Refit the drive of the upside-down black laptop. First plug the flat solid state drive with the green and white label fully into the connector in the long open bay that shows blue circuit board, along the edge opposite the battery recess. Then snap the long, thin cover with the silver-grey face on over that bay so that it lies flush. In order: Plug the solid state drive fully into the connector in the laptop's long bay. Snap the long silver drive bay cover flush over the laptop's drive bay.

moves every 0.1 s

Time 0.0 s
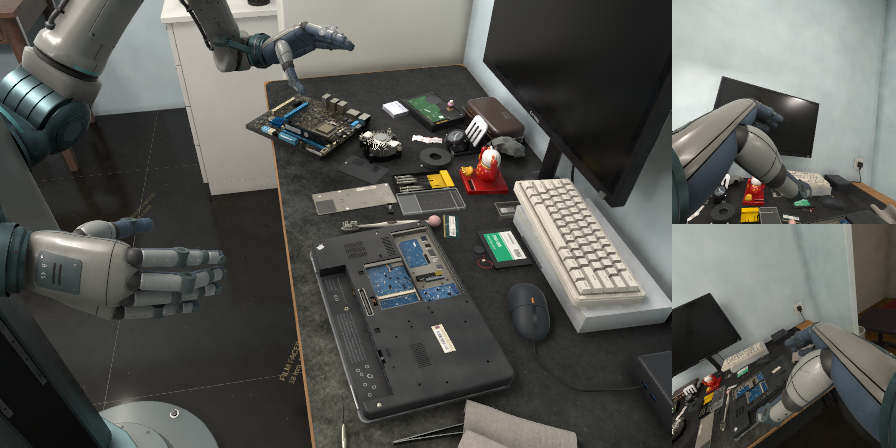C542 R455595344552548570582494443093t515490622i521603619m504605623r487605619l472601598e358547261 L490601467561527425431564468093t515510622i521397619m504395623r487394619l472398598e435543443

hold
R500502500 L500502500
R500507500e500507500 L500507500e500507500
R500514500e499514500 L500513500e500514499
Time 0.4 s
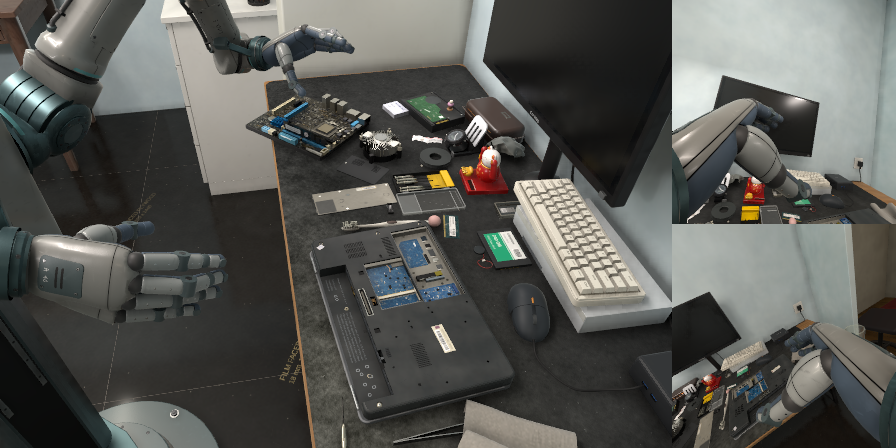C542 R455597344552548570582494443093t515490622i521603619m504605623r487605619l472601598e358548261 L490603467560527425431564468093t515510622i521397619m504395623r487394619l472398598e435544443

R500519500e499520500 L500520500e500520500
R501524500e502522499 L500524500e500522502
R500526500e503523499 L500526500e500523503
R500523500e501521500 L500523500e500522501
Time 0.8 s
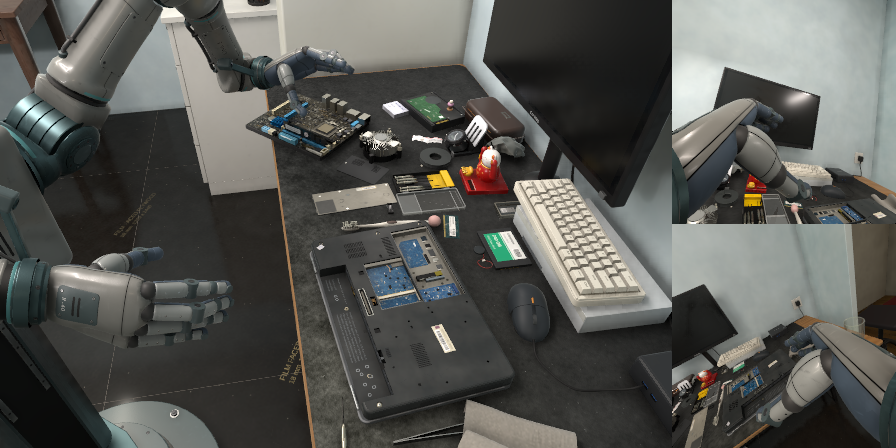C542 R455607344552548570582494443093t515490622i521603619m504605623r487605619l472601598e359558261 L490614467560527425431564468093t515510622i521397619m504395623r487394619l472398598e435553444

R500521500e500521500 L500521500e500521500
R500521500e500521500 L500521500e500521500
R500520500e500521500 L500520500e500520500
R500520500e500521500 L500520500e500520500
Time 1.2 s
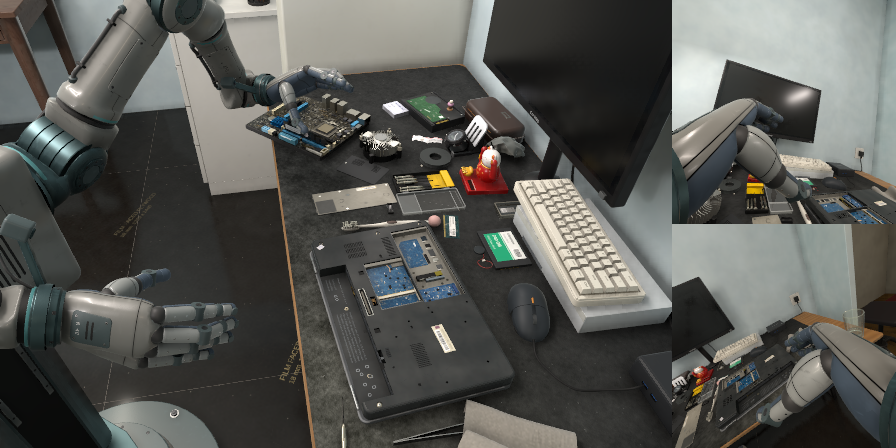C542 R455617344552548570582494443093t515490622i521603619m504605623r487605619l472601598e359567261 L490623467560527425431564468093t515510622i521397619m504395623r487394619l472398598e435563444

R500519500e499520500 L500519500e500519499
R500520500e500520500 L500520500e500520500
R500520500e500520500 L500520500e500520500
R500520500e500519500 L500520500e500520500
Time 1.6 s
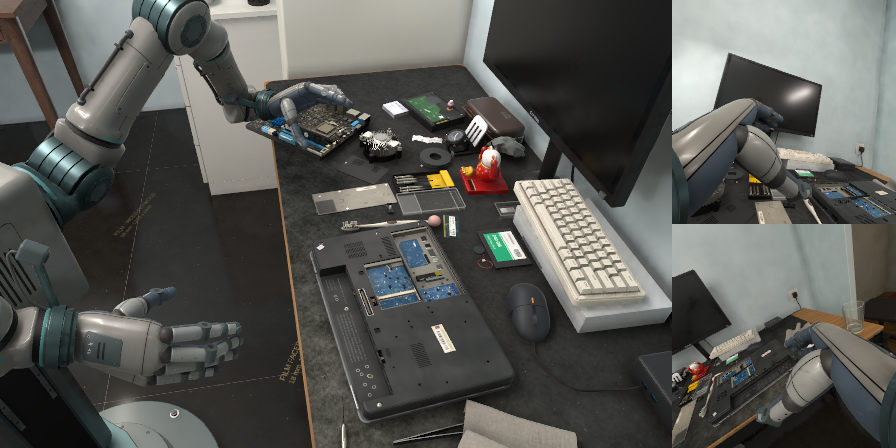C542 R455625344552548570582494443093t515490622i521603619m504605623r487605619l472601598e359576261 L490632467560527425431564468093t515510622i521397619m504395623r487394619l472398598e435571444

R500520500e499520500 L500519500e500520499
R500516500e497519501 L500516500e500519497
R500508500e496513501 L500509500e500512496
hold
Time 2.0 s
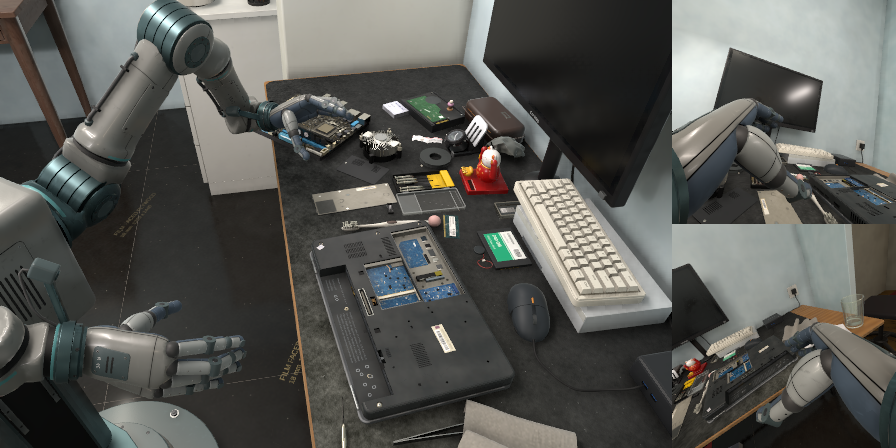C542 R455631344552548570582494443093t515490622i521603619m504605623r487605619l472601598e358583261 L490637467561527425431564468093t515510622i521397619m504395623r487394619l472398598e435579443

hold
hold
hold
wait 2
Li499500500m500510501r500504501
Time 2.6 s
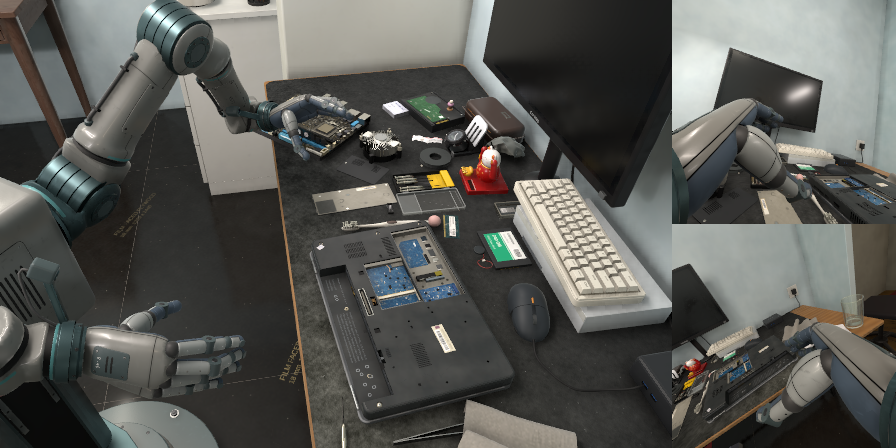C542 R455631344552548570582494443093t515490622i521603619m504605623r487605619l472601598e358583261 L490637467560527425431564468093t515510622i521397619m504395623r487394619l472398598e435579443

Li497500500m500532497r500527503l501512505
Li495500500m501556480r501555491l504538505
Lm502551469r503561468l507559489
Li497500500m502532473r504544457l508553470
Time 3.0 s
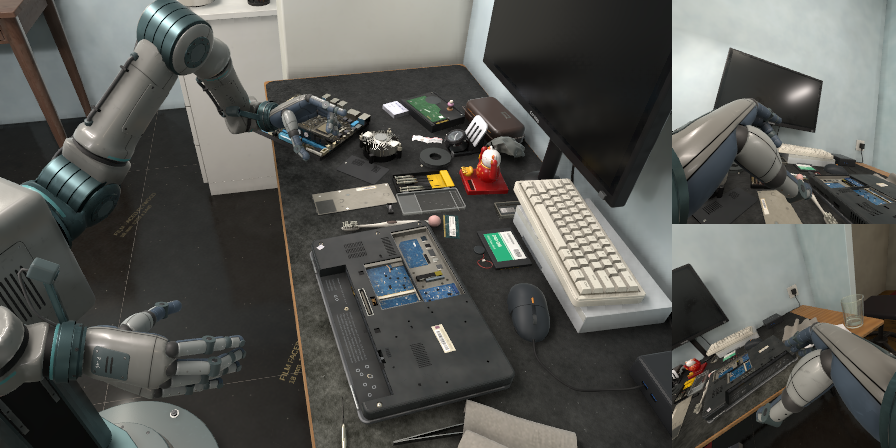C542 R455631344552548570582494443093t515490622i521603619m504605623r487605619l472601598e358583261 L490637467560527425431564468072t515510622i517397619m505449607r488449611l476436603e435579443

Lm501512486r502519469l505530472
Lm501505492r501505490
Lm500503493r500501497
L503500498500500501500t500490500i500508503r500501497l502501494
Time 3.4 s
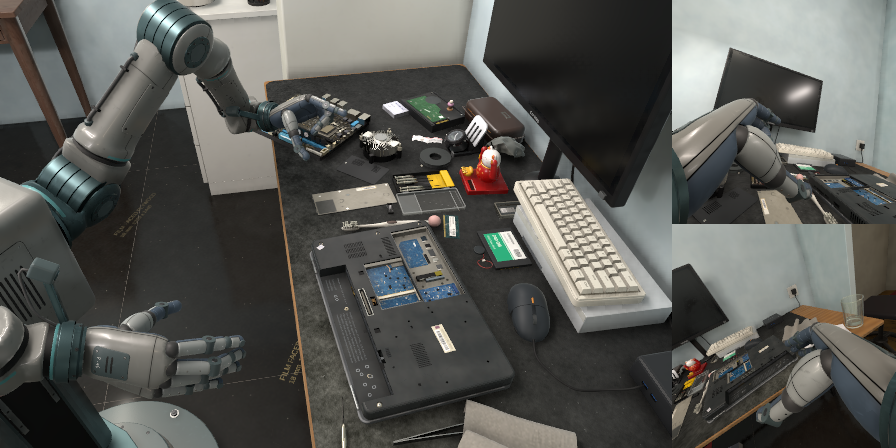C542 R455631344552548570582494443093t515490622i521603619m504605623r487605619l472601598e358583261 L490637467560527425431564468065t515510622i515397619m506462589r491468582l480467576e435579443

L509501494501500503500t500487502i500511503m500502497r500501495l502501495
L518502488502499507500t500499500i500502501m500501500r500501497
L531504481504499512500t500498499i500502500
L541505474505499515500t500500499i500501500
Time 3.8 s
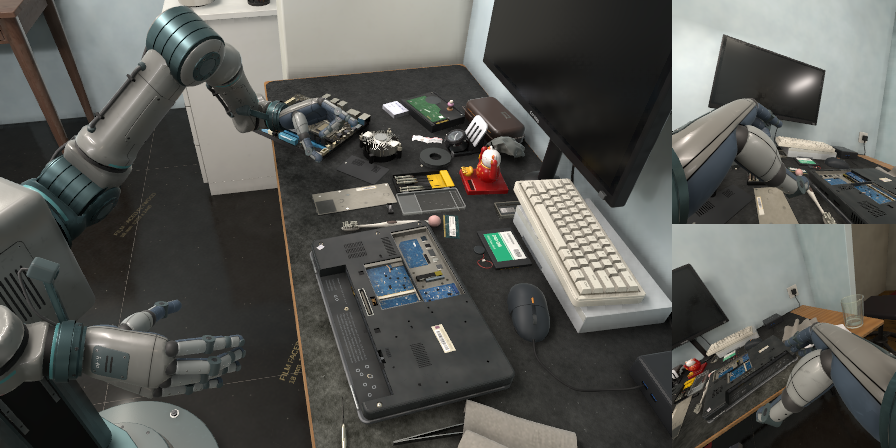C542 R455631344552548570582494443093t515490622i521603619m504605623r487605619l472601598e358583261 L495638463559534426426560468054t515502623i515404621m506464587r491469578l481468571e443580431

L547506470505498517500t500497499i500502500
L550507468505497518500i500498500
L551506468506498518500t500499500
L550506469506498518500
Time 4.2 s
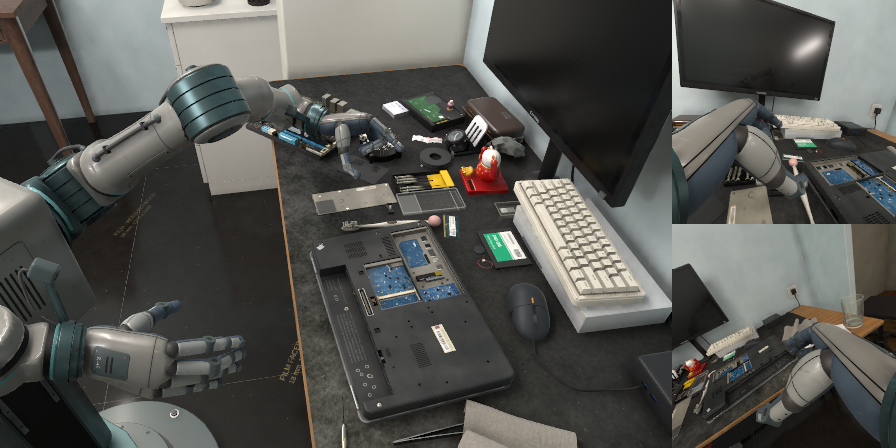C542 R455631344552548570582494443093t515490622i521603619m504605623r487605619l472601598e358583261 L516641450549553431414541471051t515500622i515404621m506464587r491469578l481468571e454589404

L552505468506497518500i500503500
L551505469506497518500t501475499i501523503m500501497r500500498l501500498
L552505468506497518500t499500500i500499500m500500499r501500500l501500500
L552506469507497519500t500501499i499500500r500500501
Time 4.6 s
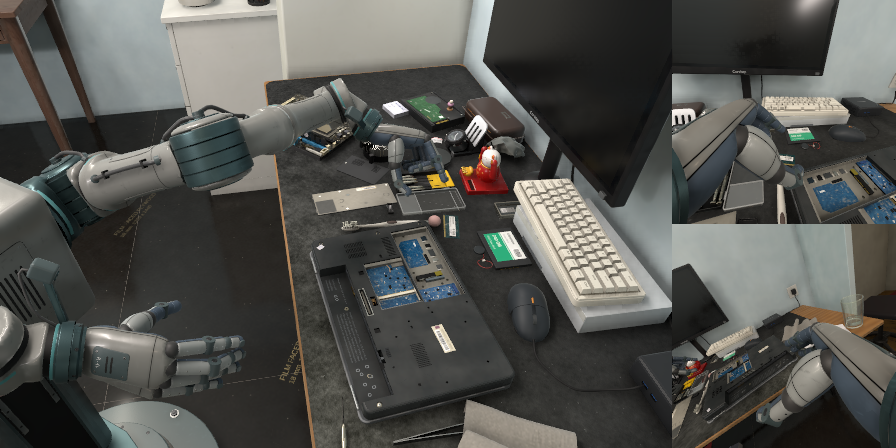C542 R455631344552548570582494443093t515490622i521603619m504605623r487605619l472601598e358583261 L540645434531572438405516471032t515487622i516415623m506464585r491469577l481468570e456598390

L554507471507497520500t500512499i500491498m500499501r500500501
L553512476506497517500t500506500
L548521486504498509500
L541525494i500499500
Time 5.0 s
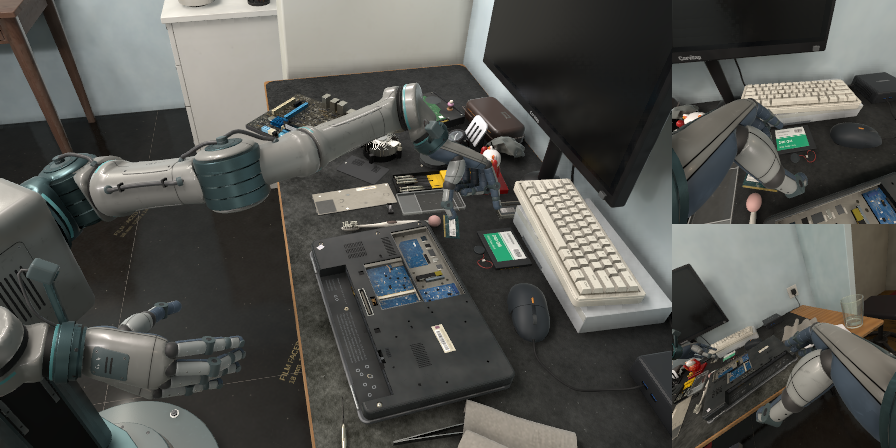C542 R455631344552548570582494443093t515490622i521603619m504605623r487605619l472601598e358583261 L559650424514582444405496470048t515498622i516407621m506464586r491469578l482468570e461610394

L529522502
L517513504
L507505503
hold
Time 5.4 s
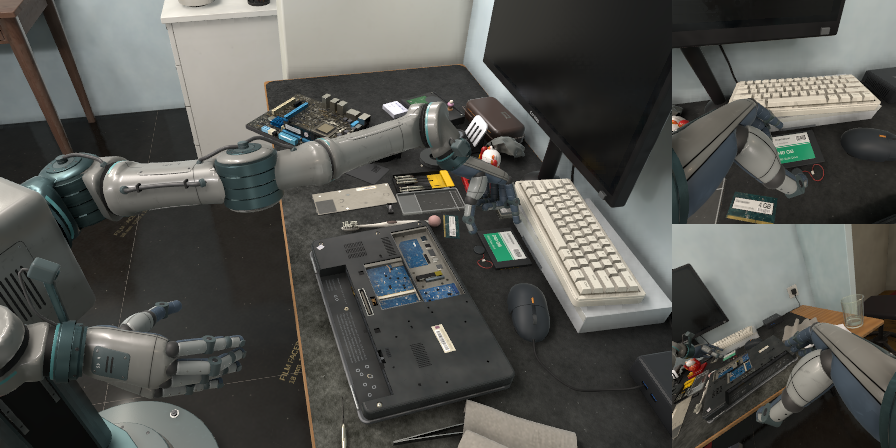C542 R455631344552548570582494443093t515490622i521603619m504605623r487605619l472601598e358583261 L570659423513582445405495469050t515499622i516406621m506463586r491469578l482468570e464617403

hold
hold
hold
hold
L501500501
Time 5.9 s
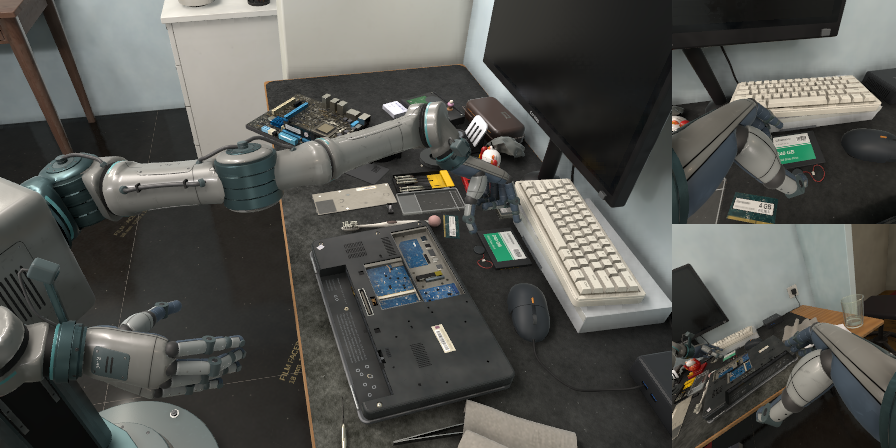C542 R455631344552548570582494443093t515490622i521603619m504605623r487605619l472601598e358584261 L570659423514582445405496469050t515499622i516406621m506463586r491469578l482468570e464616402

hold
hold
hold
L505507504500503500500
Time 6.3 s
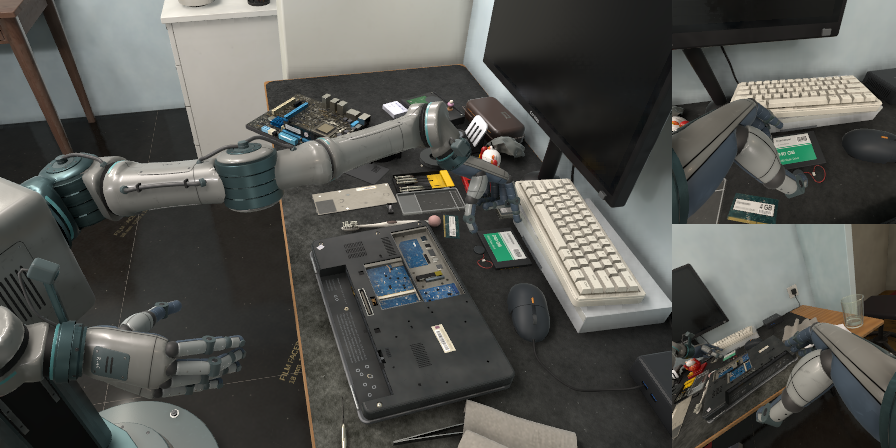C542 R455631344552548570582494443093t515490622i521603619m504605623r487605619l472601598e358584261 L570659424514582445405496469050t515499622i516406621m506463586r491469578l482468570e464617403

L509514508500506500500
L509517509499506500500
L506514506499505500500
L503511503
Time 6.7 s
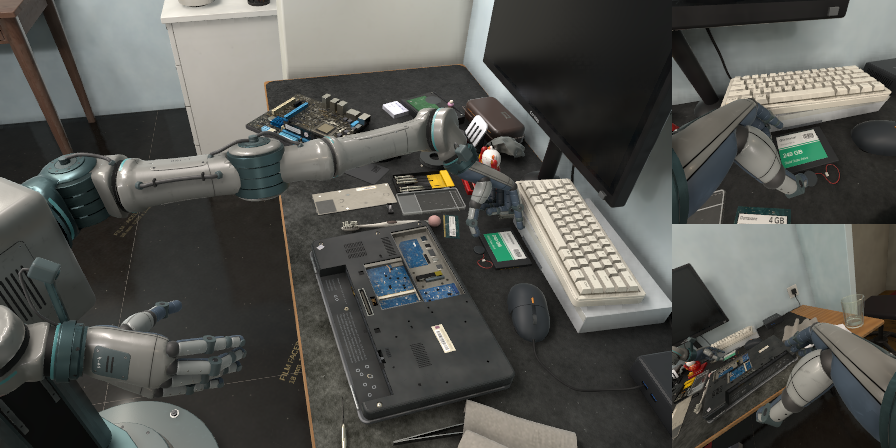C542 R455631344552548570582494443093t515490622i521603619m504605623r487605619l472601598e358584261 L573665426509582444403495477050t515499622i516406621m506463586r491469578l482468570e464624418

L501510501
L501510500
L501510500
L501506501
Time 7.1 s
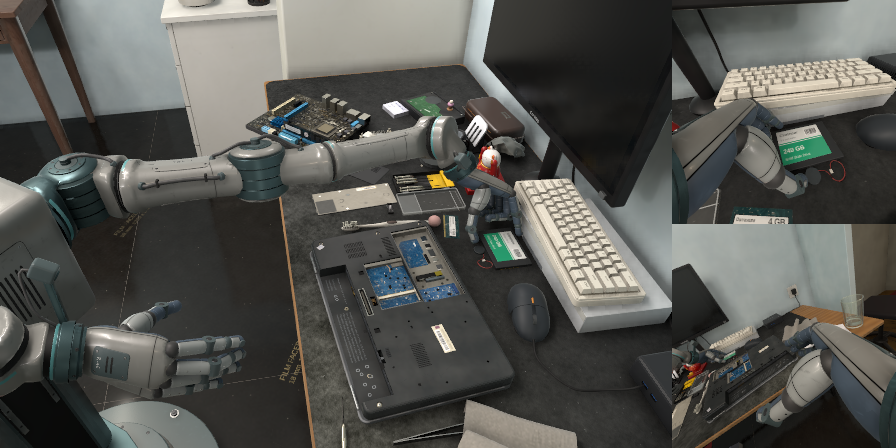C542 R455631344552548570582494443093t515490622i521603619m504605623r487605619l472601598e358584261 L574670427509582444403495478049t515499622i516406621m506463586r491469578l482468570e464627420

hold
Li499499500
hold
hold
hold
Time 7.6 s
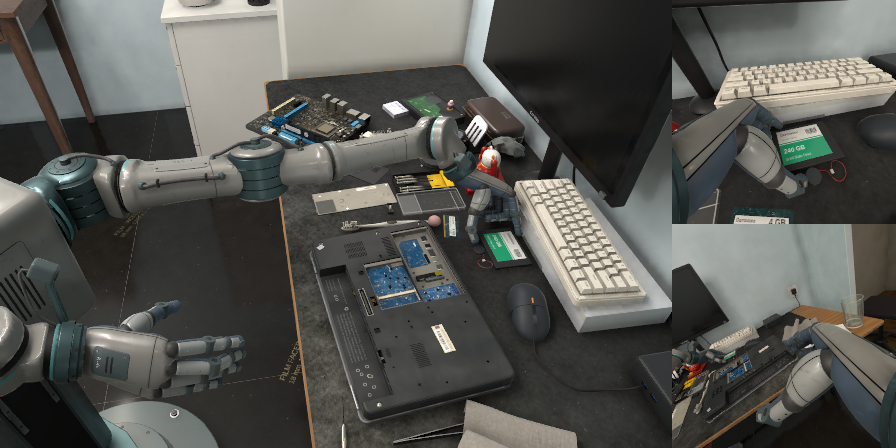C542 R455631344552548570582494443093t515490622i521603619m504605623r487605619l472601598e358584261 L574670427509582444403495478050t515499622i515406621m506463586r491469578l482468570e464627421

L500500499
Li500499500
hold
hold
